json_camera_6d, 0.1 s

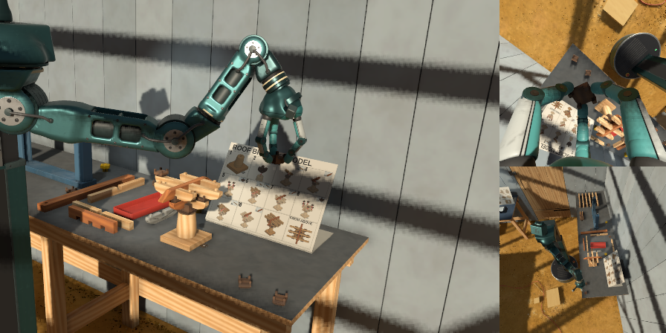R 63 -26 1114, -6 96 28, -94 -15 31, 34, tips 0 -26 152, 20 12 152, -24 14 152. Base. Camera 696, 7 -96 -29
{"arm": {"position": [0.063, -0.026, 1.114], "rotation": [-0.339, 0.247, -0.908, -0.939, -0.154, 0.309], "gripper": 0.034, "thumb": [0.000, -0.026, 0.152], "index": [0.020, 0.012, 0.152], "middle": [-0.024, 0.014, 0.152]}, "base": [0.000, 0.000, 0.000]}

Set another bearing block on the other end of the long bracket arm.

{"arm": {"position": [0.050, -0.037, 1.171], "rotation": [-0.280, 0.259, -0.924, -0.957, -0.146, 0.249], "gripper": 0.019, "thumb": [0.000, -0.019, 0.150], "index": [0.017, 0.013, 0.151], "middle": [-0.018, 0.007, 0.150]}, "base": [0.000, 0.000, 0.000]}
